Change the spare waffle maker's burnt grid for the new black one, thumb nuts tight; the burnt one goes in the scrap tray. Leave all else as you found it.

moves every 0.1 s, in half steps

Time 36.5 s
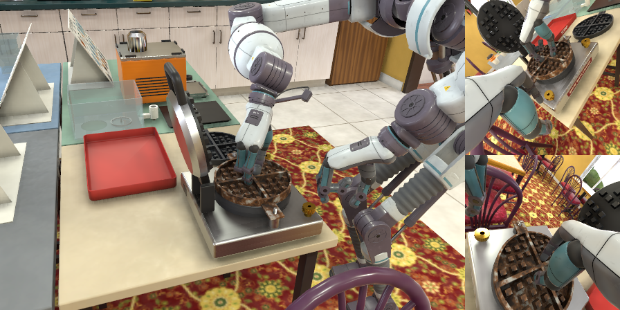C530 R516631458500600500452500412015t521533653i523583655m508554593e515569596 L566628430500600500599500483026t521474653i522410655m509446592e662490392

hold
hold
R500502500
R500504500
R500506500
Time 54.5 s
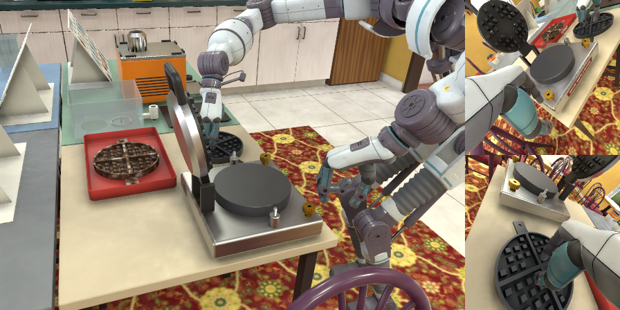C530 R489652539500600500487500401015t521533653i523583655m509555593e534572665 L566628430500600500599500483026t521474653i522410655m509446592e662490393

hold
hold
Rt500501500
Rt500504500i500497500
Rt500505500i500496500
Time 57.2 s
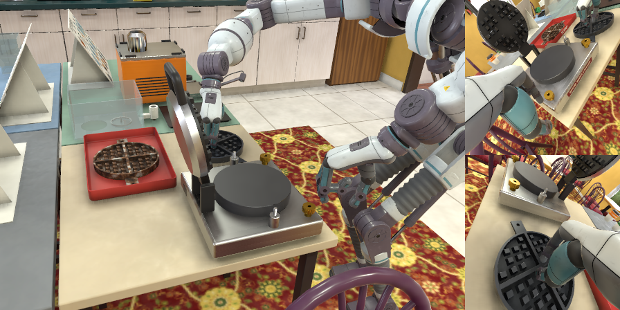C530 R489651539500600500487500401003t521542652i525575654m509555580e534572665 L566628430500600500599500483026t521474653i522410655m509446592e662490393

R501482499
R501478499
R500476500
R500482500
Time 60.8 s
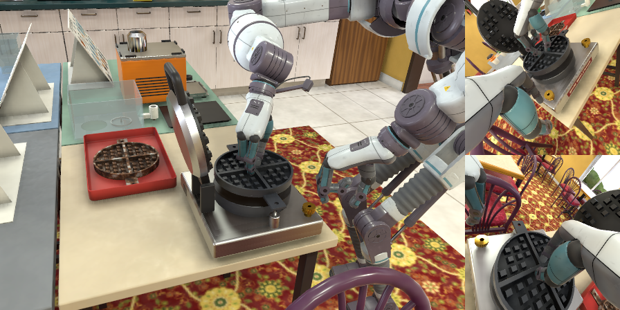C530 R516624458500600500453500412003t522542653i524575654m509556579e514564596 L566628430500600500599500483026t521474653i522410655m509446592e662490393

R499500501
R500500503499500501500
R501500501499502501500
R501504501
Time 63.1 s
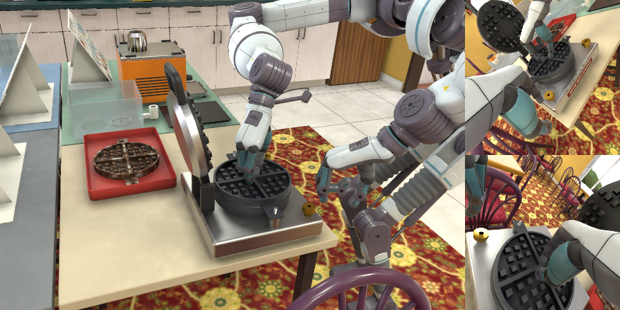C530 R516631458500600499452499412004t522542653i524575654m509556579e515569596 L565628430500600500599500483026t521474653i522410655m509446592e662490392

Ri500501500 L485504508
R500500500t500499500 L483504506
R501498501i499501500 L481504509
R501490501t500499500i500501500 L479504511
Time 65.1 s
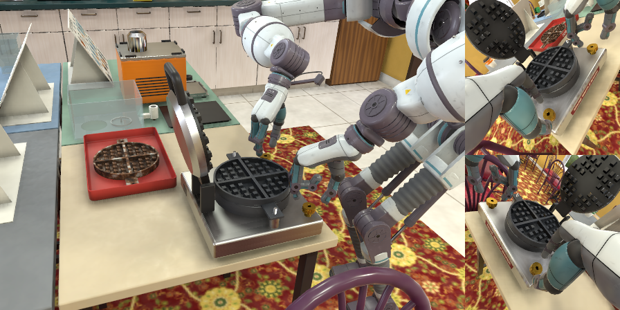C530 R528631495500600500436500423026t521526653i522590655m508554593e518571628 L551631437500600500599500483026t521474653i522409655m509446592e648499387

R499520501 L500520500
R497540500e504520501 L499538499
R497544500e506522500 L499544499
R500530500e504516501 L499532499
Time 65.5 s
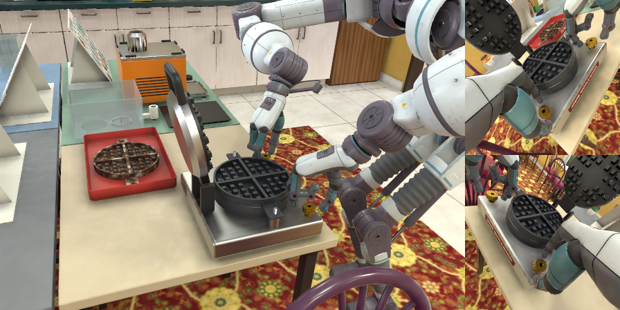C530 R527637495500600500436500423026t521526653i522590655m508554593e519574629 L551637437500600500599500483026t521474653i522409655m509446592e648506384

R501516501e503508500 L500516500
hold
hold
Rt500501500i500499500 Lt500499500i500501500
Rt500504500i500496500 Lt500496500i501505500
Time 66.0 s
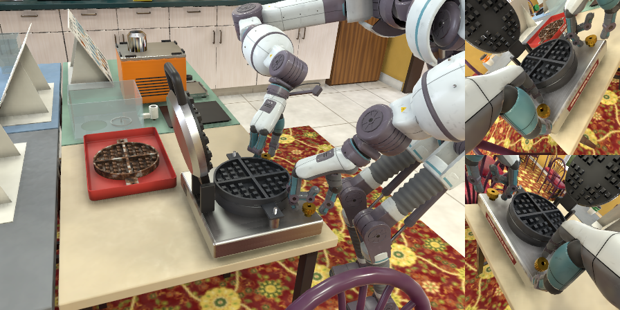C530 R528639495500600500436500423026t521526653i522590655m508554593e519575629 L551639437500600500599500483026t521474653i522410655m509446592e648509383

hold
Ri500496500 Lt500496500i501505500
Rt500503500i501496500 Lt500497500i500504500
Ri501496500 Lt500497500i500504500
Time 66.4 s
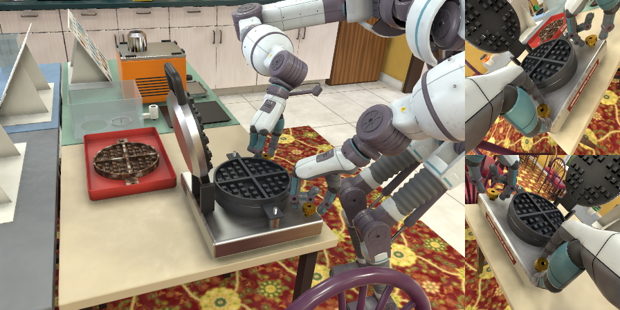C530 R528639495500600500436500423020t522530653i522586655m508554593e519575629 L551639437500600500599500483019t522470653i523415655m509446592e648509383

Rt500503500i501496500 Lt500497500i500504500
Rt500503500i500496500 Lt500497500i501504500
Rt500503500i500496500 Lt500497500i501505500
Rt500503500i500495500 Lt500496500i500499500
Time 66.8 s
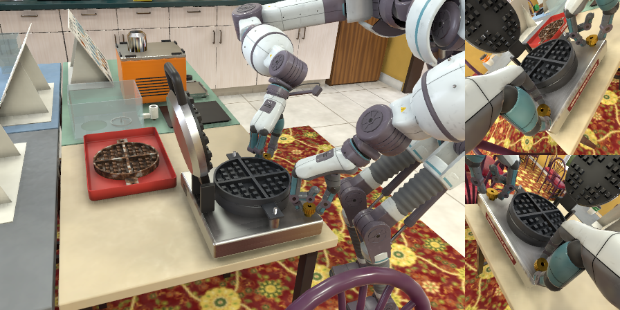C530 R527639495500600500436500423014t522534653i523581655m508554593e519575629 L551639437500600500599500483014t522467653i524419655m509446592e648509383

Rt500503500i499500500 Lt500498499i500503499
Rt500501500i500497499 Lt501493499i501508498m500500497
Rt500507499i501492498m500500497 Lt501489497i502514496m500501496
Rt501512497i502486496m500499496 Lt501488497i502514496
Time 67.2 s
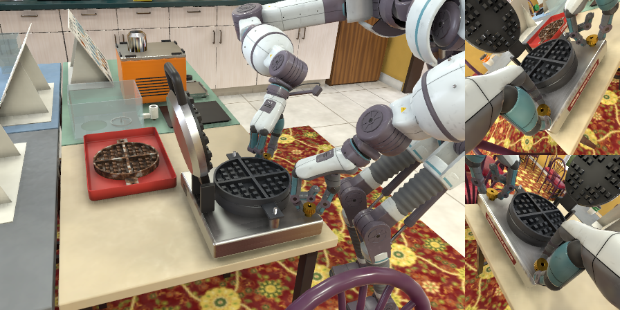C530 R528639495500600500436500423013t522534653i523580655m508554593e519575629 L551639437500600500599500483012t522466653i524420655m509446590e648509383

Rt501513497 Lt501487497m500500496
Rt501514496i502486496m500500496 Lm500500496
Rm500500496 Lm500500496
Rm500500496 Lt501487497m500500496
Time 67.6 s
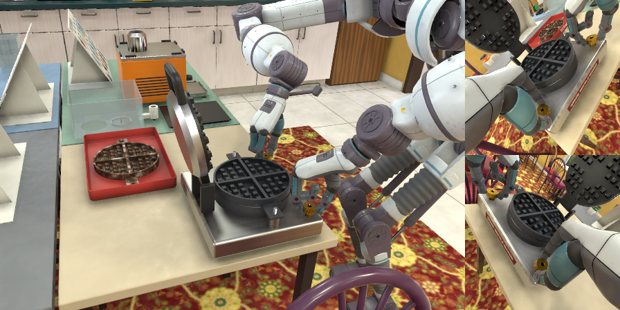C530 R528639495500600500436500423011t522535653i523579654m508554587e519575629 L551639437500600500599500483012t522465653i524421654m509446585e648509383

Rm500500496
R500496500 L500496500m500500496
R500480500500498500500t501513497m500500496 L500480500500496500500
R500460500500492500500 L500458500500490500500
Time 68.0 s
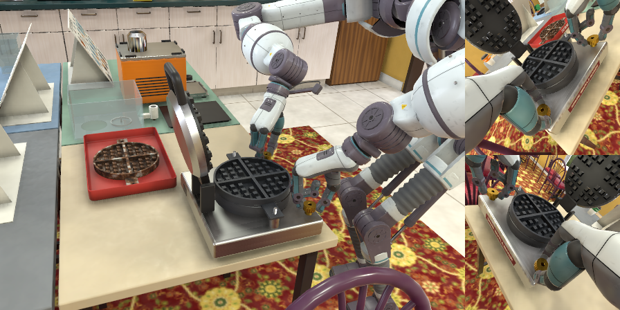C530 R527637495500600500437500422011t522535653i523579654m509554582e519575629 L551636436500600500599500485012t522465653i523421654m509446580e648508384

R497440500500480500500m500500497 L500440500500480500500m500499498
R494430500500470500500m500501497e491436516 L496430499500470500500
R480432495500464500500e491430516 L483432492500464500500
R464442489499462499500e493436510 L465444485500464500500
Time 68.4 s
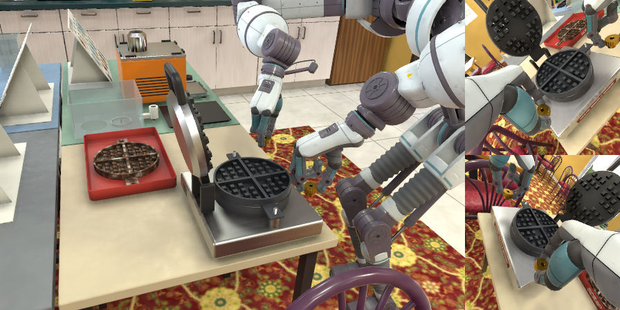C530 R525623495499600500455500411012t522535653i523579654m509555579e517563631 L549623435500600500600500506012t522465653i523421654m509445579e652499387

R445464483500462497500 L448466474500464500500e479506497
R433482479500464497500 L436484469500464500500
R428496478499466499500 L435496468500466500500
R433498479499468499500 L439500472500468500500
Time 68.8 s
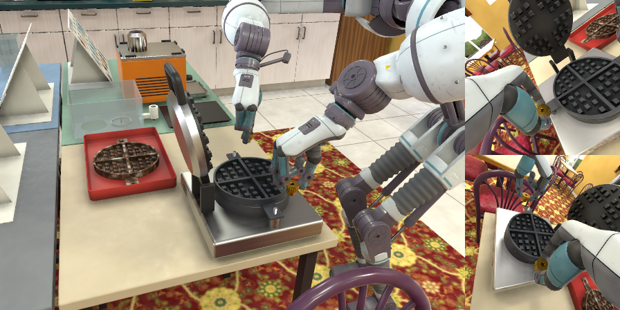C530 R513620491500600500477500403012t522535653i523579654m509555579e516556630 L538619430500600500596500528012t522465653i523421654m509445579e647504385

R447498484499474499500 L451500477499474499500
R460498488497480500500 L462498482497480500500e479554484
R477500495 L478498491499488501500e490532491
R493500499500496500500 L491498498e498512496
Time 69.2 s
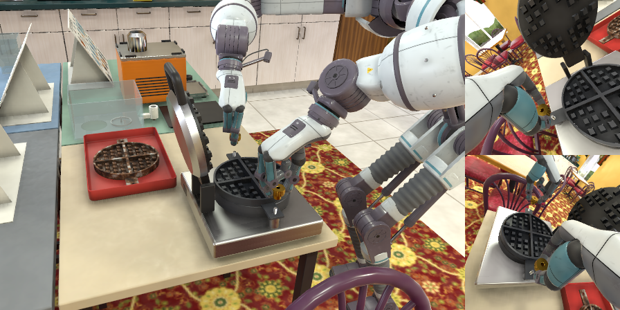C530 R504620488500600500491500400012t522535653i523579654m509555579e515557627 L530619426501600500590499543012t522465653i523421654m509445579e643515382

R500498500 Le501504499
hold
R500500500 L501502501
R500510500 L500512500
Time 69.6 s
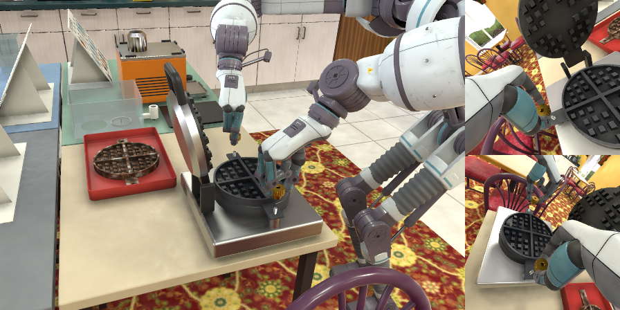C530 R505620488500600500492500400012t522535653i523579654m509555579e515556627 L530620426500600500590500543012t522465653i523421654m509445579e643516381

R500520500e500504500 L501522501
R500524500 L501524499
R500520500 L501522499
R500518500 L500518500
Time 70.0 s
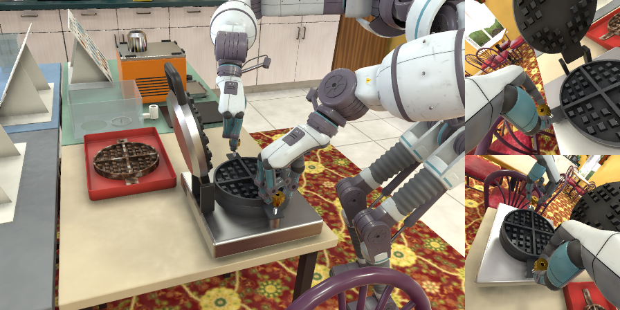C530 R505624488500600500492500400012t522535653i523579654m509555579e515558627 L530625426500600500591500542012t522465653i523421654m509445579e643521380

R500512500 L501512501
R500506500 L500506500
hold
hold
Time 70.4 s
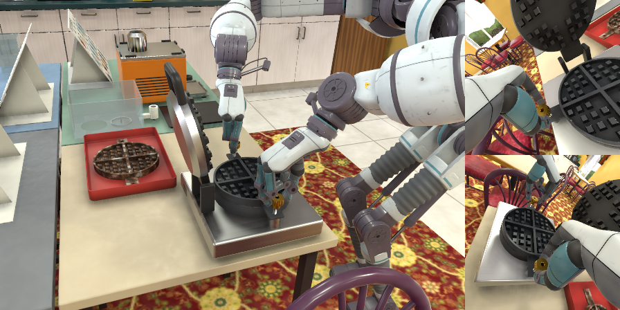C530 R504626488500600500492500400012t522535653i523579654m509555579e515559627 L530626426500600500591500542012t522465653i523421654m509445579e643523380

hold
R501502499 L500502500
R503506500 L500506500
R501510501 L500510500e500510497
R500512500 L500512500e496512499
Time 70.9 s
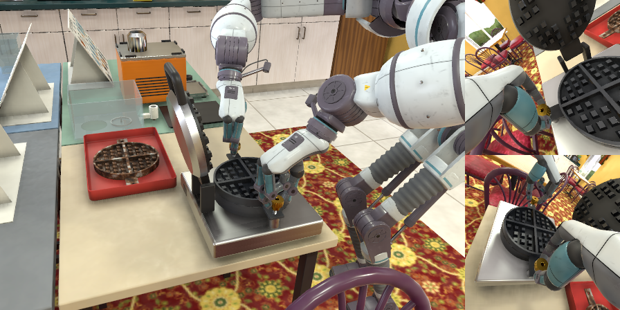C530 R505627488500600500492500400012t522535653i523579654m509555579e516560627 L530627426500600500591500542012t522465653i523421654m509445579e643524379

R500512500 L500512500e500514497
R500510500 L499510501e500512497
R500506500 L501506501
L501504501
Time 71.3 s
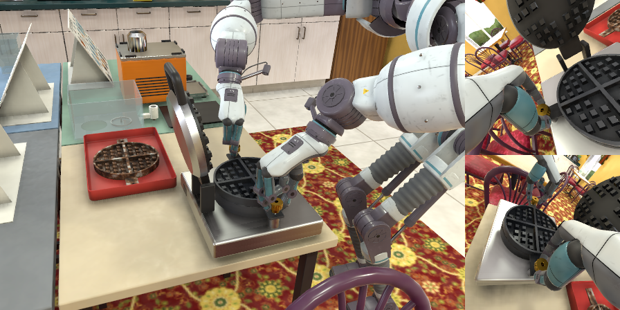C530 R505629488500600500492500400012t522535653i523579654m509555579e516561626 L530629426500600500591500542012t522465653i523420654m509445579e642526379

hold
hold
R500500500 L500500500
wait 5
R501502499 L500502500
R501504499500504500500 L500504500500504500500
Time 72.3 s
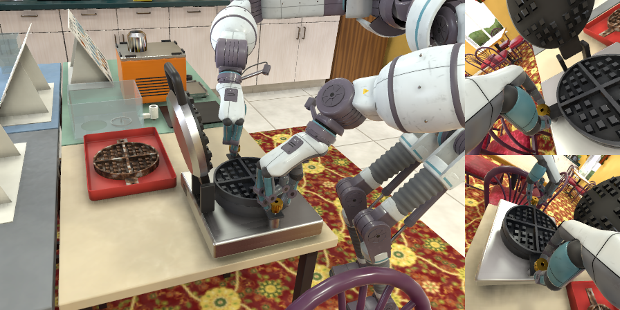C530 R505629488500600500492500400012t522535653i523579654m509555579e516561626 L530629426500600500591500542012t522465653i523420654m509445579e642527379

R500504500500522500500 L500504500500524500500
R500504500500546500500 L500504500500546500500
R501504499500566500500e510560501 L501504499500566500500
R500504497501576501500i502488497m500501500e518604489 L501504499500576500500
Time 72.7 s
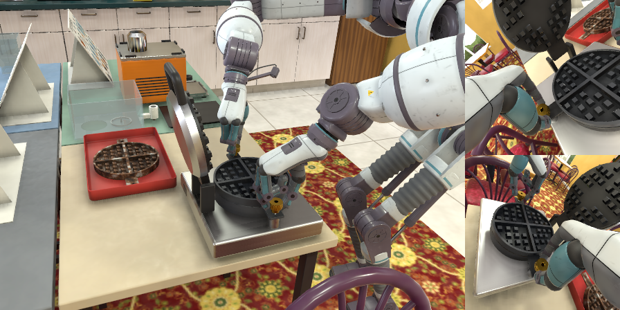C530 R505629489501600500464500407012t520535653i523579654m509555579e516565627 L530629426500600499599500515012t522464653i523420654m509445579e641514382

R500504497500576503500 L501504499500574500500
R500502497500568503500 L501504499503566500500
R498502496500564503500 L501502496503562500500
R498502496500564503500t504515497e498524449 L500502497501564499500
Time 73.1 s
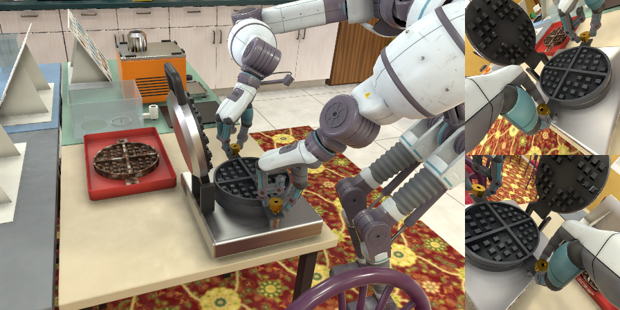C530 R505629489501600500424500435013t519534653i524578654m509556579e519578622 L530629426500600499594500467011t522464653i523419654m509445579e624489393

R498502496500562503500 L501504499501562499500e383430575
R500502494501542501500 L503504500501542499500
R500502494t506516496i501490497
R501502496503504503500 L503502497501504499500
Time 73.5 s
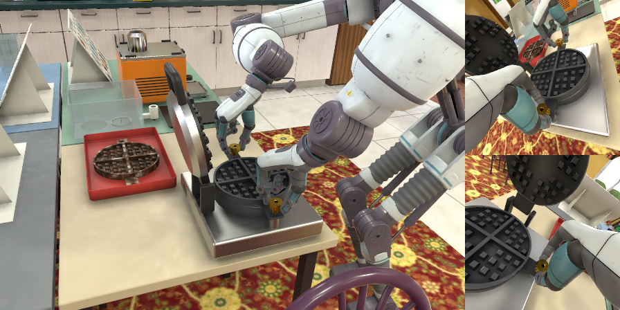C530 R505629489501600499408501460013t518533653i524577654m509556579e518581615 L530629426499600499580500440011t522464653i523419654m509445579e609480403

hold
hold
R501502496t505512497i501493498 L504504498t500492498i502511498m500499500
R504504498t501504499i500498499 L506504497t500497499i500504499
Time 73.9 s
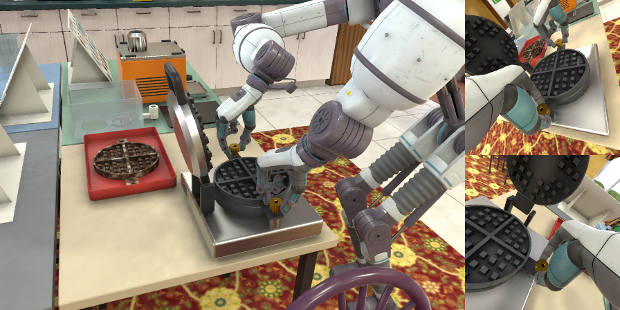C530 R505629489500600500408500461013t520534653i523578654m509556579e518580615 L530629426500600500580500440011t522463653i523419655m509445579e608480403

R510504501t499500500i500501500 L511506491t500501500i500499500m500501500
R516504506t500499500 L516506488m500501500
R519506515500494500500t500498500i500499500 L524506492500494500500t500502500
R517506523500490500500t500497500i500497499 L528506499500488500500t500503500i500504499
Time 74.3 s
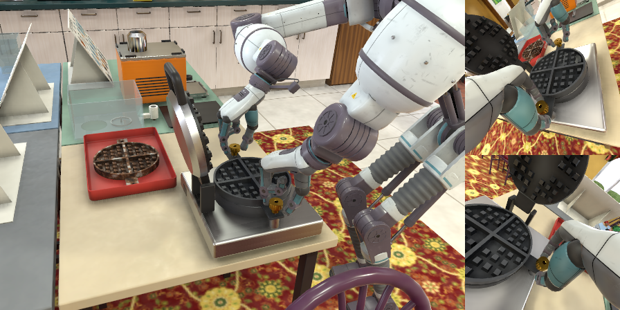C530 R506629490500600500408499460016t519534653i523585655m509556579e519581616 L531629425500600500580500440015t522464652i522411655m509445579e611480402

R513506528501486499500t500496500i500496499 L529506504499486499500t500504500i500506499
R511506526501486499500t501494500i501497498m500499504 L530504506499486499500t500506500i501507498m500500504
R514506523500486497500t502496500i501495498m500500507 L528504502499486499500t500506500i502510498m500500507
R518504522500486497500m500500507e504492534 L528504496499486499500t500505501i502512498m500499509
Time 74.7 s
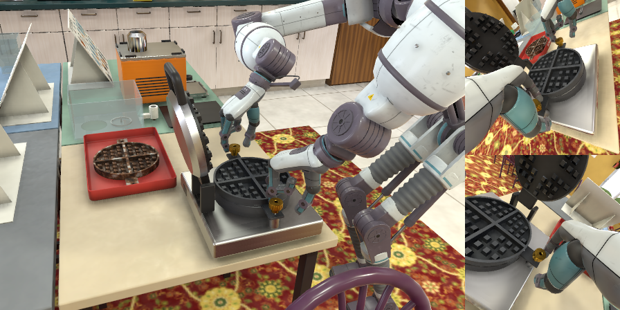C530 R508630496499600500413499451025t520528653i522592655m509555582e520581624 L537630427499600500586501449024t522469652i522405655m509446582e620483398

R522502517501486499500i501493499m500500508 L528502487499486499500i501512499m500500508
R525500514501484499500i501491499m500499506 L525500485499484499500i500511499m499500507
R527500503500484497500i501491499m500499506 L518500481500484500500i499506499
R529502492500484497500i501490499m500500503 L507502477500486500500i499502499
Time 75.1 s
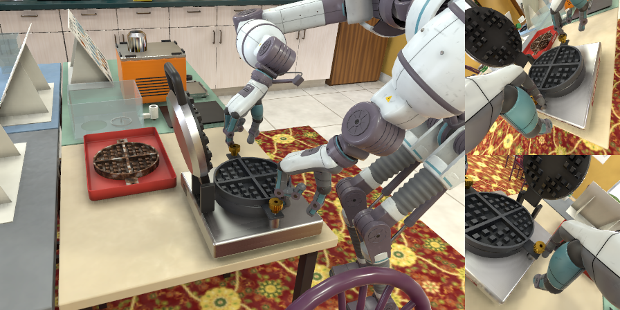C530 R511630499499600500417499444025t521528653i522592654m509554591e520579629 L542630425500600500591500458021t522472653i524417654m508446592e630485395

R530504479500482497500i501490499m500500502 L497504470500486500500i498500500m500500501
R528506469501480499500i501495500 L490504466500484497500i498497501
R520508469501482499500i500501501 L486506465500484497500i497493501
R510510474501484499500i499504501 L482506473499484499500i498492501
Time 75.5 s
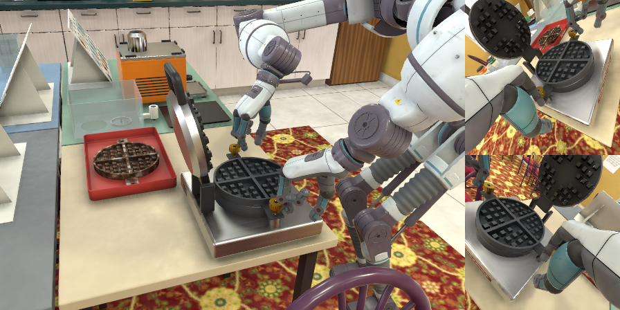C530 R516629495499600499423499436019t521528653i523580653m509554592e520580627 L542629421500600500594500465019t522472653i523419654m508446592e632486394

R493508480501486499500i499506501 L476504491499484499500i497491501
R481502482501486499500i499507501e494484492 L472502507500486500500i497491501
R471500487501486499500i499507501 L472502518500486500500i497491501
R469500493499486499500i499506501 L476500524500486500500i497491501
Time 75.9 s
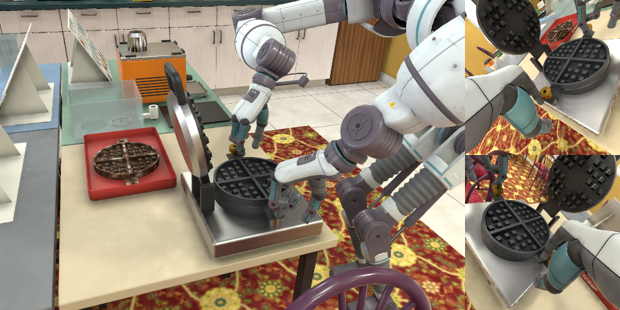C530 R515630491500600500430500428022t521528653i523585654m509554593e519577625 L537630418500600500597500475022t522472653i522414654m508446593e635492390

R470502500499486499500 L483500528499486499500
R472500507497488500500i498505501 L487500529499488499500i498497500
R471500511499488501500i498504500 L493500529499488501500i499500499
R475498515500488500500i498500499 L498500528499488501500i499504499
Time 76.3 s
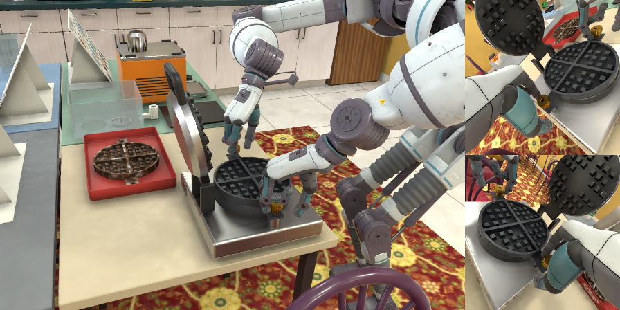C530 R509630491500600500439500421026t521528653i522593656m509554593e519576627 L534630424500600500599499487027t522472653i521404655m508446593e639501386

R480498517500488500500 L504500525500488500500i500506499
R482498519500488500500i499495499 L508498524500488500500i500507499
R485500522500488500500i500494499 L511500524500486500500i500509499
R491500524499488499500i500493499e504486528 L515500522500486500500i500511499
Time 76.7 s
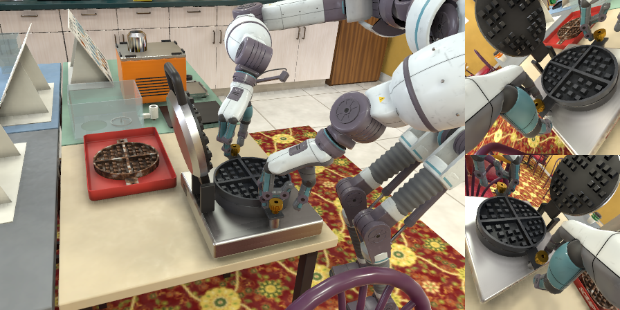C530 R505630493500600500446500416026t521527653i521594655m509554593e520574632 L534630428500600500600500495027t522472653i521404655m508446593e644510383

R497500524499486499500i500492499 L519500518500486500500i501512499
R500498527500486500500i500491499 L523500513500486500500i501514499
R508498527500486500500i500491499 L529500507499486499500i501515499
R512498525500486500500i500491499 L530500500499486499500i501514498
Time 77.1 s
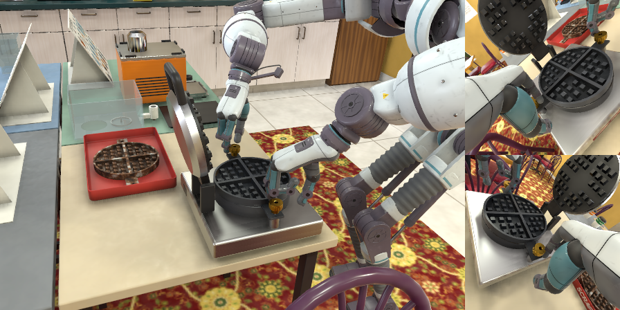C530 R504630499500600500455500411025t521527653i522591655m509554593e521572637 L538630432500600500600500505023t522472653i522412655m508446593e647514382

R521500516500486500500i500491499 L524500492500486500500
R527500506501484499500 L518502484500484500500i499503499
R534502496501484499500i500494499 L511502473499484499500i499500500
R538504486501482499500i499499500 L508502467499484499500i498496501
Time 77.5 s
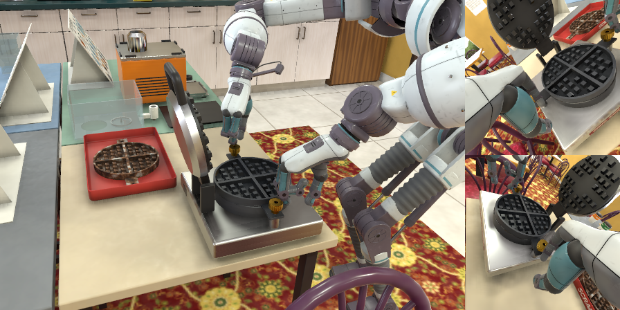C530 R508630502500600500462499407019t521527653i523579653m509554593e521571640 L542630430500600500599500515018t522472653i524422653m508446593e650512382

R533506481500482500500i498505501 L503502464500484500500i498493501
R523506481501484499500i498509502 L496504469500484500500i497490502
R506506478501486499500i497511502 L484504480500486497500i497489501
R490502475501486499500i498510501e489488474 L473504491500486497500i497489501
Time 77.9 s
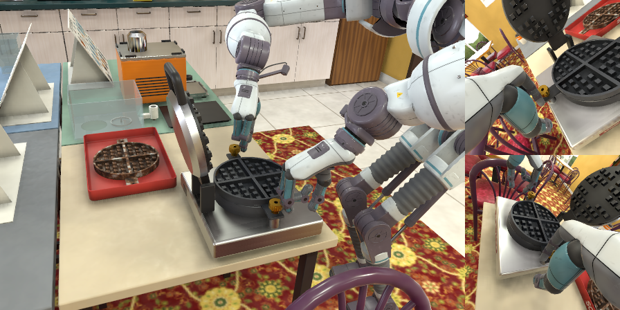C530 R513630498500600500473499404020t521528653i523582654m509554593e521571638 L542630424500600500597500525020t522472653i523419654m508446593e651512382

R480502474501486499500i498510501e488484475 L466504499499486499500i497489501
R475502477500486500500i498509500 L465504506500486500500i497489501
R472502483500486500500i498508500 L468504514500488500500i497490501
R470502491500488500500i498507500 L475502521500488500500i498495500
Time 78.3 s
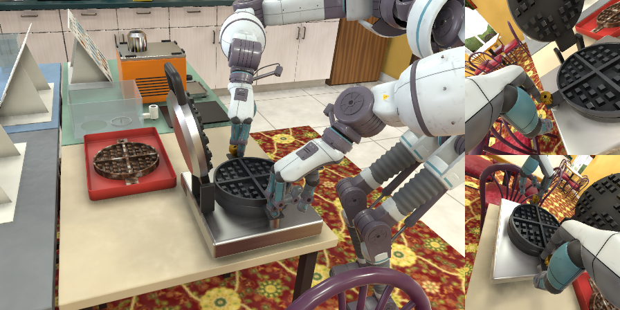C530 R510630493500600500484500401025t521528653i522591655m509554593e519569632 L536630424500600500594500535026t522472653i521406655m508446593e649524380

R470502500500488500500i498503500 L483500522500488500500i499500499
R476500503499490499500i499499500 L487498520500488500500i499503499
R485498502499494499500i499496500 L494498513i499505499
Ri500494500 Li500506500
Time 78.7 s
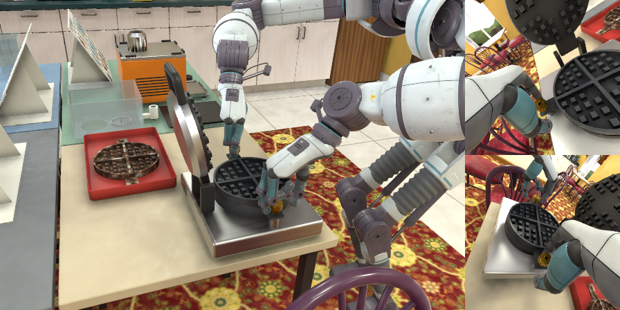C530 R506630493500600499491499400028t521527653i521596655m509554593e518569631 L533631428500600500591500542028t522472653i521403655m508446593e648536378

Ri500493499 L500500503i500508499
Ri500492499 Li500509499
Ri500491499 Li500510499
Ri500490499 Li500511499
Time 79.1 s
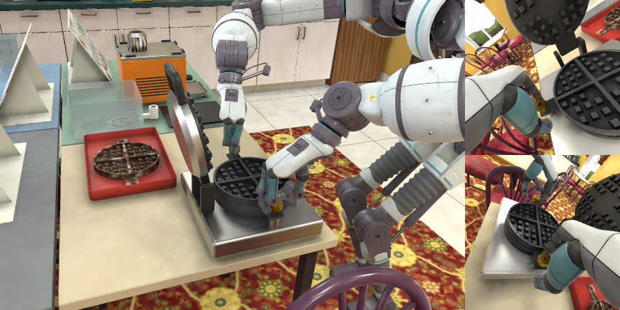C530 R505630492500600499491499400026t521527653i521594655m509554593e518569631 L533631428500600500591500542027t522472653i521405655m508446592e648536378

Ri501489499 Li501512499
Ri501489499 Li501513499
R495500506i501488498 L503500508
R488500510i501488498 L504500517i501514498
R484500515i501487498 L505500524i501515498
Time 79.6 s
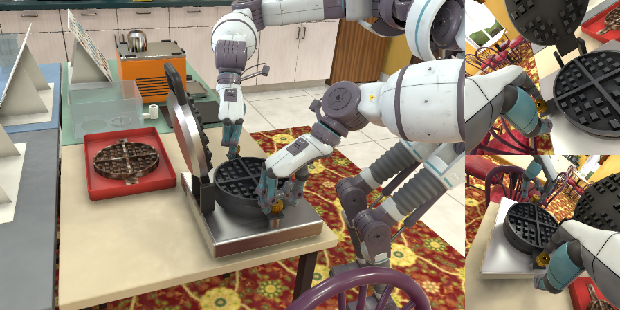C530 R504631492500600499491499400025t521527653i522592655m509554593e518569631 L533631428500600500591500542026t522472653i521406655m508446592e648538378

R484500521i501487498 L508500527
R488498525i501487498 L514500523i502517497
R494498527i501487498 L521500522i502517497
R501498528i501488498e505492524 L528500517i502517497
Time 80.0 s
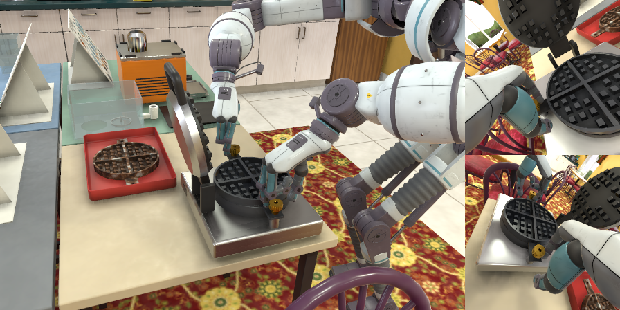C530 R500631496500600499491499400023t521527653i522586654m509554593e519569634 L534631433500600500591500541023t522472653i523413654m508446592e647541378

R508498529 L532498513
R518500525 L528498502i499503499
R526502519i500496499 L524500492i499495501
R536502508i499501500 L520500481i498490502
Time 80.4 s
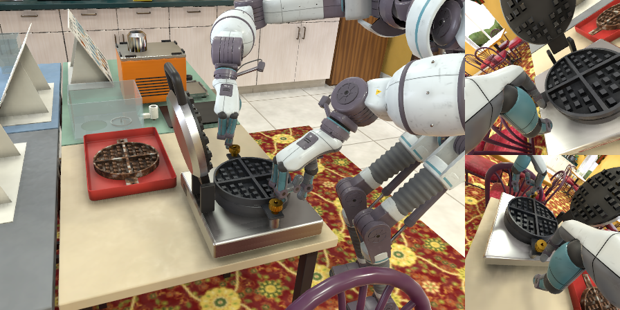C530 R502630501500600499490499401018t521528653i524577653m509554593e520568639 L539631434500600500591500542017t522472653i524423652m508446592e648532378

R540504501i498506501 L518500471501498499500i498488502
R539504493i498509502 L514502464i498487502
R535504488503498500500i497512502 L508502461i498486502
R523504481i497513502 L494504465i497485502
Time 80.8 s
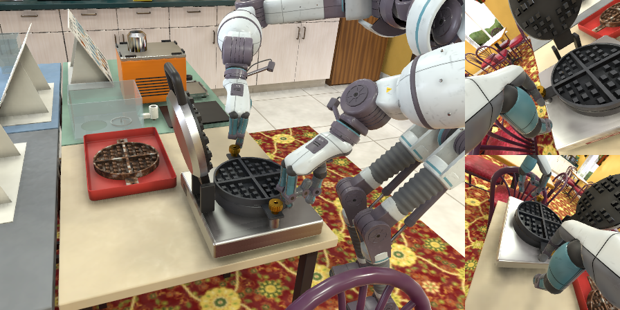C530 R510630501500600499491499400019t521528653i523580654m509554593e521569640 L543630429500600500591500542020t522472653i523418654m508446593e650520381

R507504471i497512501 L478506474i497486501
R493504466i497511501e489496468 L467506486i498489501
R483502468i497510501 L464504495
R479502475i498508500 L466502501
